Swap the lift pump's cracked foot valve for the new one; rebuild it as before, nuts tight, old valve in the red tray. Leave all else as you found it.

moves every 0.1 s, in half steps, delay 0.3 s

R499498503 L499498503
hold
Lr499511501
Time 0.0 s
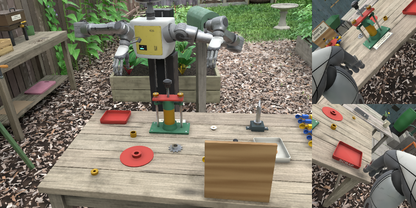C526 R441639655500600500459500409104t509490633i525612635m507613635r489613631e371584714 L573631641500600500541500591104t509510633i525388635m506387635r489387631e627628724

Lr499545493
Li501500500r500562468
Lr501551444
Lr502522452
hold
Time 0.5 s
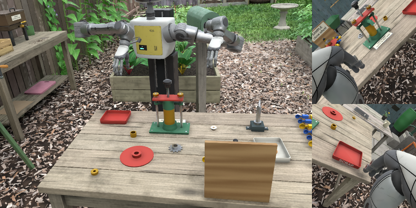C526 R441639655500600500459500409104t509490633i525612635m507613635r489613631e371584714 L573631641500600500541500591104t509510633i525388635m506387635r488407632e627628724

Lr500499492
hold
hold
Rr500489501
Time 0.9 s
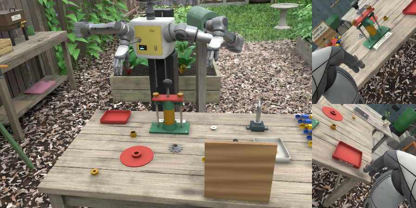C526 R441639655500600500459500409104t509490633i525612635m507613635r489613631e371584714 L573631641500600500541500591104t509510633i526388635m506387635r489457574e627628724

Rr499455493
Ri501500500r499438468
Rr500450443
Rr500479452
hold
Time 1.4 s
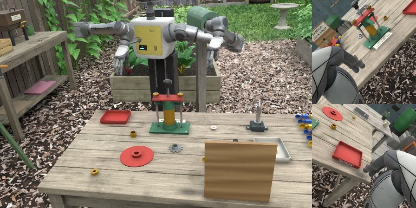C526 R441639655500600500459500409104t509490633i525612635m507613635r488593632e371584714 L573631641500600500541500591104t509510633i526388635m506387635r489456571e627628724

Rr501500493
hold
R499496503r501500499 L499494503
R499488503e502492499 L499486503e499488498
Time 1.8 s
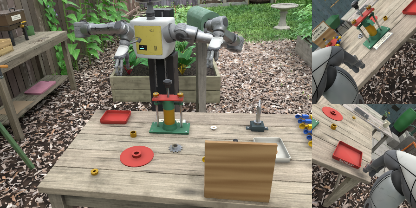C526 R441639655500600500459500409104t509490633i526612635m507613635r488544575e371584714 L573631641500600500541500591104t509510633i526388635m506387635r489456571e627628724

R499476503e502478499 L499476503e499476498
R499464503e502468499 L500464504e500464500
R500456504e502462499 L498456505e501458497
R500450504e502458499 L497448503e499456494
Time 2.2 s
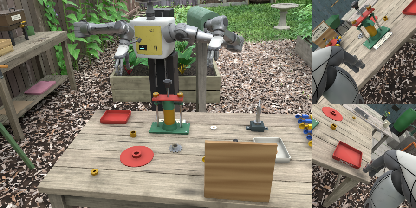C526 R441638655500600500459500409104t509490633i526612635m507613635r489544571e371583714 L573630641500600500541500591104t509510633i526388635m506387635r489456571e627627724

R499450503e502456499 L499448503e499454494
R498454501e502460499 L499454503e499456498
R499458503e502462499 L499458503e499458498
R499460503e501462497 L499458503e499460498
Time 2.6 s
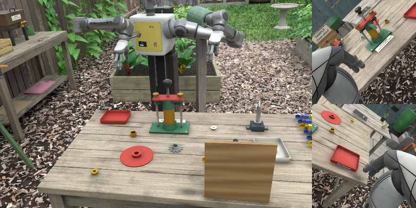C526 R441629655500600500459500409104t509490633i526612635m507613635r489544571e371575714 L573622641500600500541500591104t509510633i526388635m506387635r489456571e627619723

R499458503e501460497 L499456503e500458500
R499452503e502456499 L499452503e500452500
R500454504e502456499 L499454503e500454500
R498454505e502458499 L500454504e499454498
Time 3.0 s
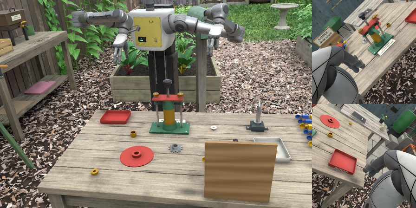C526 R441621655500600500459500409104t509490633i526612635m507613635r489544571e371566714 L573614641500600500541500591104t509510633i526388635m506387635r489456571e627610723

R499456503e502458499 L500454504e499456498
R499458503e502460499 L499456503e499456498
R499458503e501460497 L499456503e499456498
R499454503e502458499 L497452503e499454498
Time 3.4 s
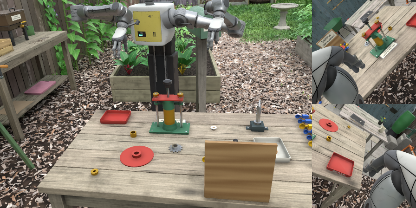C526 R441612655500600500459500409104t509490633i526612635m507613635r489544571e371557714 L573605641500600500541500591104t509510633i526388635m506387635r489456571e627601723

R499454503e502458499 L497454503e499456498
R497456503e502460499 L499454503e499456498
R497454503e502458499 L500454504e499456498
R499454503e502458499 L499454503e499456498
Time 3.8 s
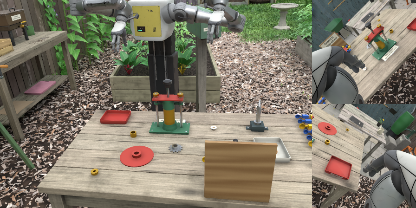C526 R441603655500600500459500409104t509490633i526612635m507613635r489544571e371548714 L573596641500600500541500591104t509510633i526388635m506387635r489456571e627592723

R500456504e503460497 L499458503e500456500
R500462504e503462497 L499462503e501458502
R499472503e501468497 L498470505e499466503
R499484503 L498480505e497482499
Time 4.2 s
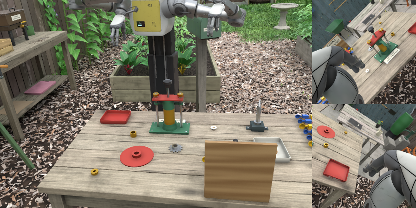C526 R441594655500600500459500409104t509490633i526612635m507613635r489544571e371539714 L573586641500600500541500591104t509510633i526388635m506387635r489456571e627583723

Le499492498
hold
hold
L499496503
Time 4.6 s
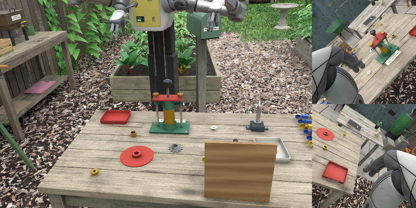C526 R441587655500600500459500409104t509490633i526612635m507613635r489544571e371532714 L573580641500600500541500591104t509510633i526388635m506387635r489456571e627576724

hold
B501501500
B504506502
B510513504
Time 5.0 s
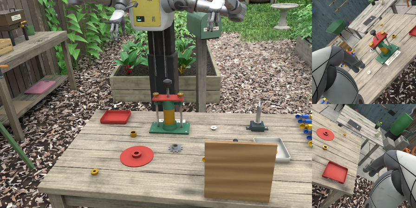C526 R441587655500600500459500409104t509490633i526612635m507613635r489544571e371532714 L573579641500600500541500591104t509510633i526388635m506387635r489456571e627576724

R502498499 B517521506
B523528507
B528536509
B532542511
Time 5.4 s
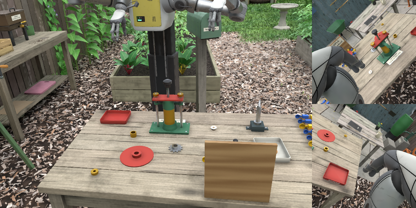C526 R442586653500600500460500408104t509490633i526612635m507613635r489544571e373532710 L574579640500600500541500591104t509510633i526388635m506387635r489456571e629576722

B536547513
B539551514
B542554515
B543556515
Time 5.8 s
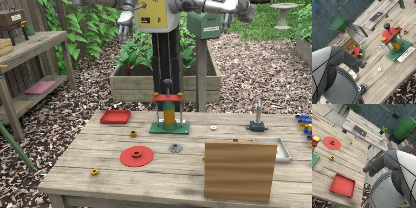C526 R457587632500600500462500407104t509490633i526612635m507613635r489544571e383532691 L589579623500600500538500593104t509510633i526388635m506387635r489456571e639576710

B544557516
B544556515
B543555515
B540552514
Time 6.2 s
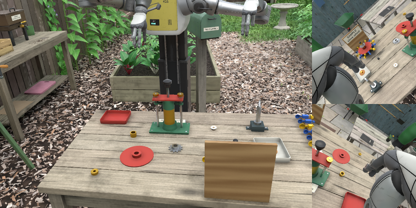C526 R478587606500600500466500406104t509490633i526612635m507613635r489544571e401532663 L610579602500600500534500594104t509510633i526388635m506387635r489456571e656576692

B537548513
B533543512
B529537511
B524531509
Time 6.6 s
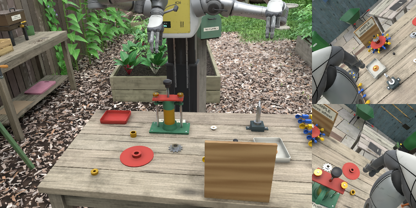C526 R496587583500600500470500405104t509490633i526612635m507613635r489544571e420532633 L629579584500600500530500595104t509510633i526388635m506387635r489456571e673576674

B518524506
B512516504
B506508502
hold
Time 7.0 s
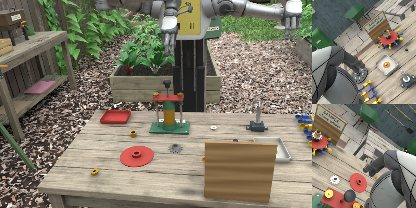C526 R513587565500600500473500404104t509490633i526612635m507613635r489544571e434532614 L645580571500600500527500596104t509510633i526388635m506387635r489456571e686576662

hold
hold
hold
hold
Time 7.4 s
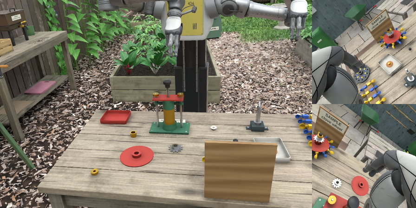C526 R517587561500600500474500403104t509490633i526612635m507613635r489544571e438532609 L650579568500600500526500596104t509510633i526388635m506387635r489456571e690576658

hold
hold
hold
hold
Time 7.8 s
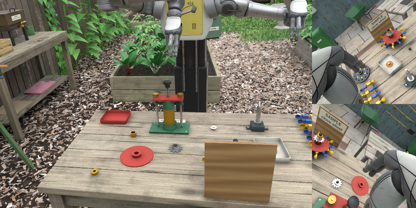C526 R517587561500600500474500403104t509490633i526612635m507613635r489544571e439532608 L649579568500600500526500596104t509510633i526388635m506387635r489456571e690576658

hold
R487510501499498498500t501504501i500497501m500498500 L499488503501500502500
R474524501500496496500t501508501i500494501m500494500 L501480502502502505500
R450544501499492492500t502510500i500491500m500491500 L499478503503502512500
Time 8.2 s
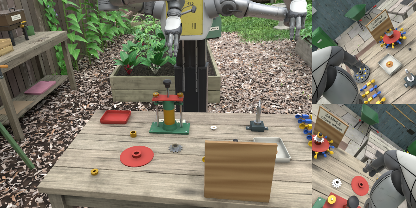C526 R517587562500600500474500403104t509490633i526612635m507613635r489544571e439532608 L649579568500600500526500596104t509510633i526388635m506387635r489456571e690576658

R431560498497490488500t502510500i500490499m500490500 L499482503504504518500
R418574498498488486500t502509500i500491499m500490500 L499486503506506524500
R413580498497486484500t502510500i500491500m500490500 L498490501506506524500t501496501i500502501m500502500
R413582498497486484500t502510500i500491500m500489500 L488498499505504520500t501493501i500506501m500505500
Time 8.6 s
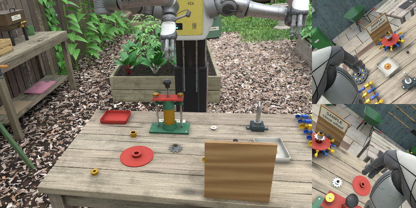C526 R510593561504600500478500402088t510500634i526603636m506605635r489544571e432536611 L649576568494600502527500596104t509510633i526388635m506387635r489456571e690575657

R413580498497486484500t502511500i500490500m500489500 L471508498504502514500t501491500i500509500m500508500
R417576496497488484500t502510500i500490500m500489500 L447520493t502490500i500508499m500510500
R424570497498488486500t501509500i500490500m500490500 L423530491t502490500m500510500
R440554499498492490500t500510499m500494499r500500499 L407536489t502490500i500505499m500511500
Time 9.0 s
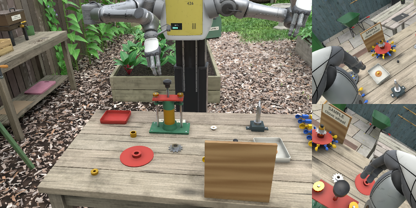C526 R493610560515599499488501401062t512512634i526591635m506591635r489544571e413548625 L647575567479597507531500595096t510504634i526394637m506391635r489456571e690577656

R461536500499494492500t500498500i500499500m500499500r500499500 L402540487t502490500i500507500m500511500
R483516501t500498500i500499500m500499500r500500501 L399540486t502490500i500510500m500511500
Rt500507499i499495499m500496499r500500499 L399540486t502490500i500510500m500510500
R499498503t502526494i499487498m500488497r500500497 L399540486t501491500i500510500m500510500
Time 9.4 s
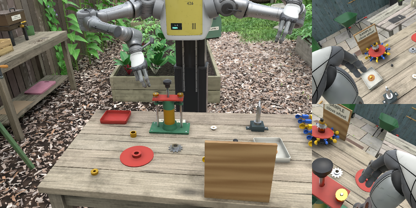C526 R480623559523597499495500400039t514524634i526580635m506580635r489544571e402557638 L631582565478597508531499595071t512491634i526402635m506405635r489456571e689577653

Rt500499500i500501500m500500501r499500500 L399540486t500498500i500510500m500505500
Ri501505501r500500501 L398540487t500498500i500505500m500504500e481492429
Rr500500502 L398540487t500498500i500504500e473510422
L395540486t501489498i499505499m500506498r500500499e463532414
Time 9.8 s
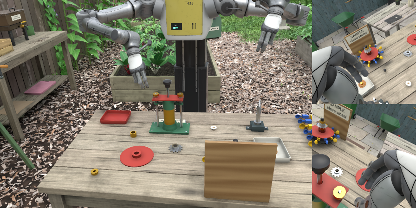C526 R478625559524597499496500400019t517537631i525571634m506572633r489543569e401559640 L610591562478597508531499595046t514479634i526415635m506418635r489456571e688573644

Rt500499501 L397540485t500501500i500501500m500501500r501500500e447554408
L397540485t500498500i500501500m500501500e434572407
L397540485t499503501i501499501m501498501r500500501
R499498503 L398538487
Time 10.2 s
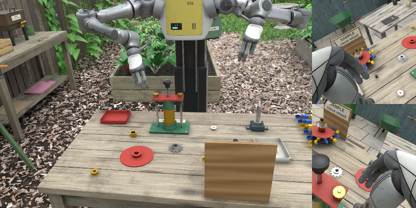C526 R478625559524597499496500400040t514523634i526578635m506578636r489543571e401559640 L589600559478597508531499595035t515474633i525422635m506423634r489456571e683574628

L398538487
L398540487
L399540486
L399540486
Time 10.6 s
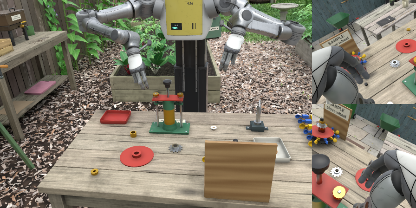C526 R478625559524597499496500400039t514523634i526578635m506578636r489543572e401559640 L568609555478597508531499595039t514477634i526421636m507422635r489456571e668588610

L402540487
L409538488
L418534489
L439524492
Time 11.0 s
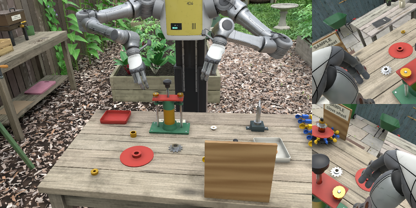C526 R478625559524597499496500400039t514523634i526578635m506578636r489543572e401559640 L547618552478597508531499595039t514477634i526421636m507422635r489456571e648600598

L463516495
L484506498
hold
hold
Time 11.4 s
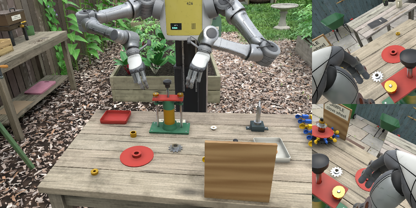C526 R478625559524597499496500400039t514523634i526578635m506578636r489543572e401559640 L531624550478597508531499595039t514477634i526421636m507422635r489456571e632607592

hold
hold
hold
R502498504
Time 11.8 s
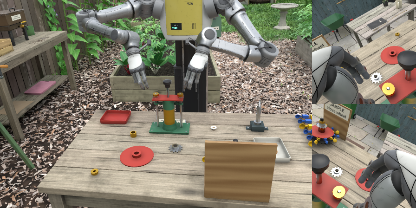C526 R478625559524597499496500400039t514523634i526578635m506578636r489543572e401559640 L530625550478597508531500595039t514477634i526421636m507422635r489456571e630608592

L503498503
R502496504
L502498504
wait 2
R512504501 L491502504
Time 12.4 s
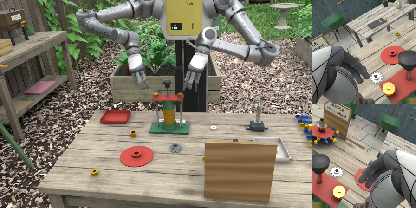C526 R478625559525597499496500400039t514523634i526578635m506578636r489543572e401558640 L530625550478597508531500595039t514477634i526421636m507422635r489456571e630608592

R523510498 L481508506
R540518495 L465518509
R549526496 L455526512498500501500
R545538497 L459538512
R532546499 L472544511
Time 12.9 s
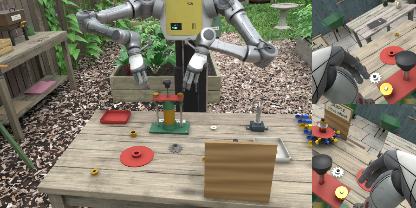C526 R480626559525597499496500400039t514523634i526578635m506578636r489543572e402560639 L528626550478597508531500595039t514477634i526421636m507422635r489456571e628609592

R520540500 L486540508
R509528500498500501500t500503500i500498500m500497500 L495528504t500498500i500503500m500502500
R500514496t500502500i499500500m500499500 L498514495i500502500m500501500
R493504490t501507499i499497500m500496499r500500499 L492504488t501492499i499504499m499503499r500500499
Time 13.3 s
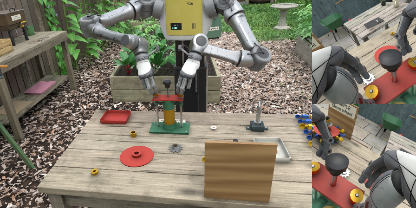C526 R489633558524597499496500400039t514523634i526578635m506579636r489543572e407566633 L520633552478597507531500595039t514477634i526421636m507422635r489456571e622614593

R473498484t500502500i500499500m500498500r500501500 L469498490t500499500i500502500m500501500r500501500
R453496488t500504499m500498499r500501500 L452496500t500496499i500503499m500502499e454498481
R459496521t501513497i500496499m500496498r500500498 L468498530t501485497i499506499m500505499r500500498e474504496
R487498554t500501500i500498500m501500500r500499500 L502498554t502478495i499509498m499508498r500500497e508514514
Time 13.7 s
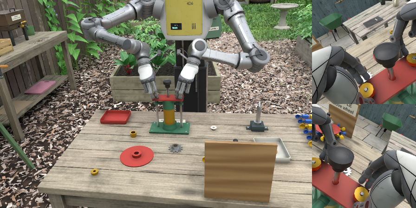C526 R489637556524597499496500400036t514525634i525577635m506576635r489543571e408568632 L519638551477597507531500595035t514475634i526424635m507423635r489456571e621616594

R527496545m500501501 L539496537t501482495i499508498m499508498r500500497e535508519
R558496516t499495501m500502501r500500501 L558496502t498510502i501494501m500496501r500500502e550494513
R575498501i501499500 L572500480m499499500e558486511
R580500501i501492499 L576502479m498506499e558486511
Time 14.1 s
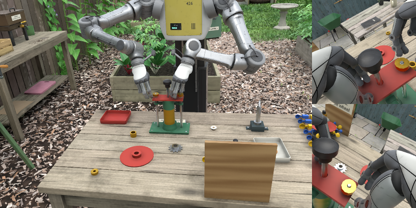C526 R482638559524597499496500400025t516532633i525574635m507573634r489543570e404567637 L513637556477597507531500595017t517463632i525431634m507429634r489457569e616617594

R556496479i500491499 L545500464t499505501m499509498e524484496
R521496453i500497500m501492499 L502496451i498508499m500503499e486484478
R474498461i500501500m500497500 L462496469e458492475
R442502489 L442500502i500501500m500499500
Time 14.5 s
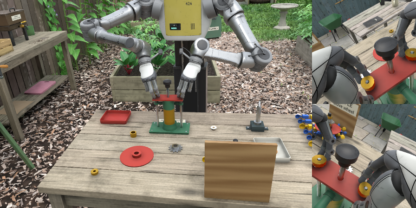C526 R491637560524597498495499400036t515527634i526578636m506580636r489543571e409569631 L522637554477597507532501595034t515470633i528419636m507421636r489457571e627616597

R428500502i500501500m500501500 L434498519
R429498504 L436496524i500499500
R454500534t502509499 L465498544t501491499
R489500567 L506500567
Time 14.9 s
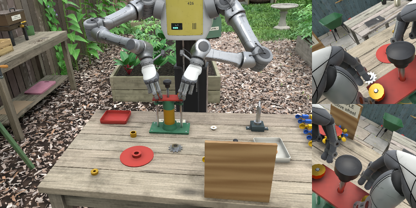C526 R492637554524597499496500400036t514522635i525574635m507574635r489543571e411569630 L521637548477597508531500595035t514477635i526426635m507426635r489457571e622614594

R528496553t500501500 L542498545t500499500e540508519
R559494519t500499500 L561496503e552490509
R580496503 L574500480m499504499e561484510
R590498501 L579500475m497512497e560484512
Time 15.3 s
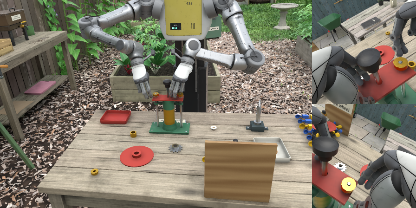C526 R482638559524597499496500400031t515527634i525575635m507575635r489543571e403567638 L513637555478597507531500595032t515473634i526425635m507425635r489457571e616618595

R567498469i502485498 L549500454m498516497e523480492
R531496438m501489498 L504496432i497512499m499507499e478478471
R476496447i500499500 L460494455500498500500m500500501e450490468
R437502482i500502501m500499500 L435498497i500501500m500497501e443504480
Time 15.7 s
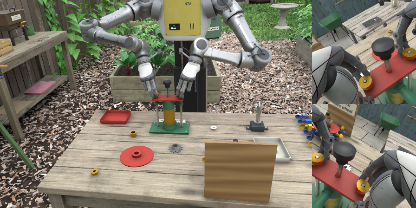C526 R489637561524597498494499400039t515527634i525585636m506580636r489543571e408570632 L522637556477597507532501595040t515473634i528417636m508416637r489457571e628616597

R423502500 L427498518
R419500500 L429496528i500499500
R445500534t502513499m500501500 L461500549t502487499i500499500
R485502573t501509499 L506502572t502488499
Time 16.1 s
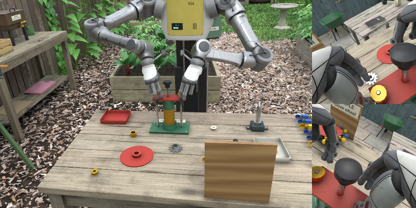C526 R494637553525597500497500400034t514523634i526574635m507574635r489543571e411569629 L522637546477597507531500595035t514477635i525427635m507427636r489457571e622614593

R532496560t500502500 L547498551t500498500
R564492524t500499500 L565494508t500501500e554492513
R579494504 L574498484e563480509
R590496501i503497499 L577500476m497512496
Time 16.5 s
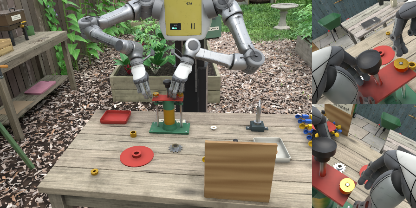C526 R481638560525597499496500400031t515528634i526575636m507575635r489543571e403567638 L513637556478597507531500595030t515472634i525425635m507425636r489457571e616618594

R568498467i502486498 L548500452t500501500m498517495
R533498437i500490498m501490499 L506498431i497512499
R478496446i500498500m501495499 L462494456m500500501
R437500482i500501501m500499500 L435498497i500501500m500497502
